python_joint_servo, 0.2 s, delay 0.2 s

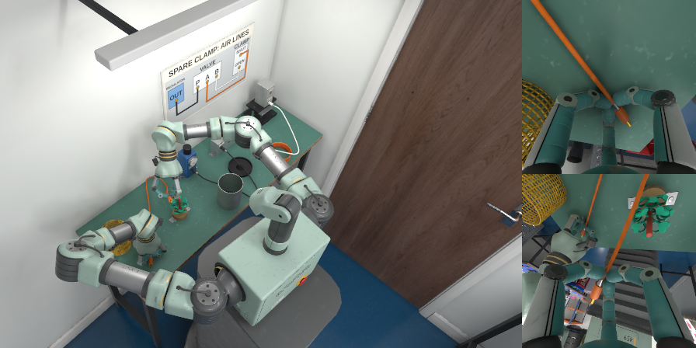R joints 97 11 -100 69 -81 103 -35, 475 30 989, -45 28 -85, -53 -85 0, 4, tips 0 -15 133, 3 3 133, -9 5 131. L joints 93 36 -122 115 -123 73 -63, 420 177 799, 0 1 -100, -58 -82 -1, 3, tips 0 15 132, 3 -2 132, -9 -5 130. Torso joints 353. Base. Camera -221 471 2188, 37 -51 -78, -68 -72 14
right.servo_j([1.687, 0.186, -1.740, 1.213, -1.419, 1.796, -0.614])
right.gripper.move(0.004)
right.move_thumb(0.000, -0.015, 0.133)
right.move_index(0.003, 0.003, 0.133)
right.move_middle(-0.009, 0.005, 0.131)
left.servo_j([1.618, 0.623, -2.135, 2.012, -2.144, 1.271, -1.104])
left.gripper.move(0.003)
left.move_thumb(0.000, 0.015, 0.132)
left.move_index(0.003, -0.002, 0.132)
left.move_middle(-0.009, -0.005, 0.130)
torso.move(0.353)
base.move(0.000, 0.000, 0.000)

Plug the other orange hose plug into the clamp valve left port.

right.servo_j([1.732, 0.224, -1.742, 1.163, -1.405, 1.859, -0.657])
right.gripper.move(0.000)
right.move_thumb(0.000, -0.010, 0.130)
right.move_index(-0.003, -0.002, 0.128)
right.move_middle(-0.006, 0.003, 0.129)
left.servo_j([1.704, 0.586, -2.078, 1.941, -1.943, 1.384, -1.168])
left.gripper.move(0.000)
left.move_thumb(0.000, 0.011, 0.131)
left.move_index(-0.003, 0.002, 0.129)
left.move_middle(-0.007, -0.003, 0.129)
